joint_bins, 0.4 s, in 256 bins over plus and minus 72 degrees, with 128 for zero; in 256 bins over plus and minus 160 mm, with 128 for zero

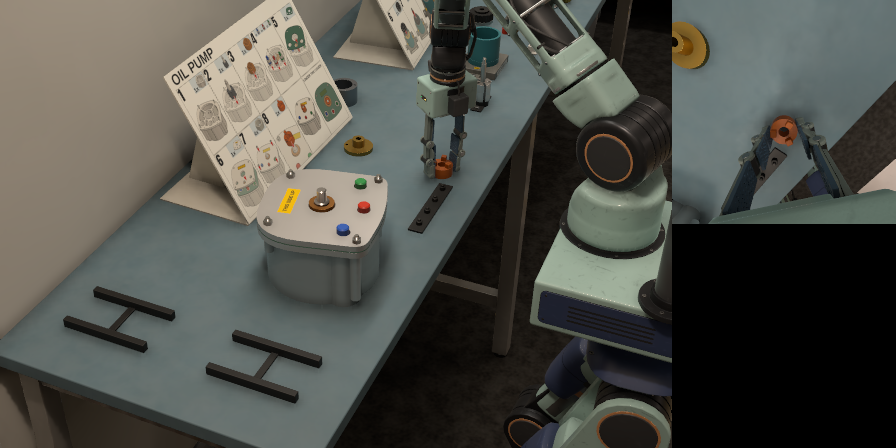R joints 16 48 -32 104 39 39 -33, 400 -323 25, 0 0 -100, -62 -78 0, 42. Torso joints 386. Base. Camera -125 1283 1101, 34 -73 -59, -91 -42 -1

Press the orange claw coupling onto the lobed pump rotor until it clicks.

127 126 127 128 127 130 129 59 128 128 128 128
